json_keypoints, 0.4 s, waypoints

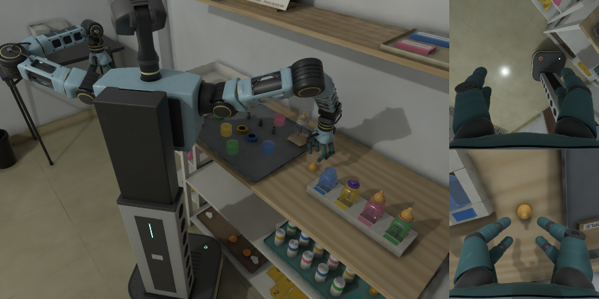R 233 -608 80, 0 0 -100, 82 57 0, 40, tips 19 -28 131, 19 28 131, -19 28 131, -19 -28 131. L 329 341 289, 0 0 -100, 0 -100 0, 112, tips 19 66 131, 19 -66 131, -19 -66 131, -19 66 131. Base. Camera -808 -388 893, 77 13 -62, 17 -99 0
{"right": {"points": [233.4, -608.1, 200.1, 208.6, -625.0, 80.1, 257.9, -591.1, 80.1], "thumb": [18.7, -28.0, 130.7], "index": [18.6, 28.0, 130.7], "middle": [-18.6, 27.9, 130.9], "ring": [-18.6, -27.5, 130.8]}, "left": {"points": [329.4, 341.0, 409.2, 329.1, 275.1, 289.3, 329.1, 406.8, 289.2], "thumb": [18.6, 66.1, 131.1], "index": [18.6, -66.1, 131.0], "middle": [-18.6, -66.1, 131.0], "ring": [-18.6, 66.1, 131.0]}, "base": [0.0, 0.0, 0.000]}

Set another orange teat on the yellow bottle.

{"right": {"points": [225.9, -599.3, 190.1, 204.7, -613.7, 70.1, 246.6, -584.8, 70.1], "thumb": [18.7, -24.0, 130.8], "index": [18.6, 23.7, 130.7], "middle": [-18.6, 23.3, 131.1], "ring": [-18.6, -22.8, 131.1]}, "left": {"points": [328.3, 341.7, 409.3, 328.2, 275.7, 289.3, 328.2, 407.4, 289.2]}, "base": [0.3, 0.4, 0.000]}
